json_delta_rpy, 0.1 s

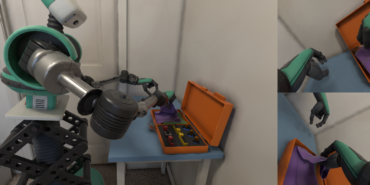R 609 -57 840, 62 19 -76, 37 79 49, 0, tips 14 36 125, 24 48 125, 7 49 126, -10 41 60, -21 40 54. L 582 121 864, 53 -7 -84, -85 -4 -53, 25, tips 15 -27 124, 24 -66 126, 7 -67 125, -10 -40 66, -21 -39 60. Base. Camera 196 -760 1175, 29 90 -31, 95 -30 3

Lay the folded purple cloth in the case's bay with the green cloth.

{"right": {"position": {"x": -1.4, "y": -4.5, "z": -2.8}, "rotation": {"roll": 1.0, "pitch": -0.1, "yaw": -0.2}}}
